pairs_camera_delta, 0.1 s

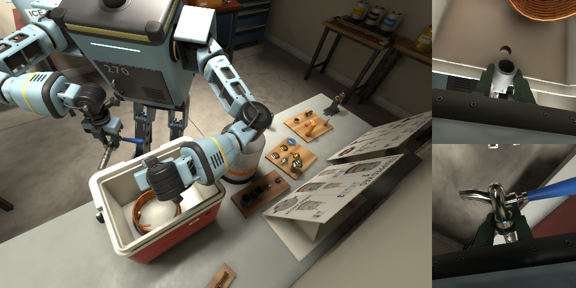R -387 -2 782, -9 63 77, 99 13 1, 31. L -208 76 673, -45 -4 89, -83 39 -40, 33. Base. Camera 1542, 6 -65 -76

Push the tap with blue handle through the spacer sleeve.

R: position x=+34 y=-20 z=+7 rotation rx=-0.5 ry=-11.4 rz=-15.3 grip=-31 | L: position x=-1 y=+0 z=+2 rotation rx=+0.0 ry=+0.2 rz=-0.1 grip=-33 | base forward=+0 left=+0 turn_left=+0.0
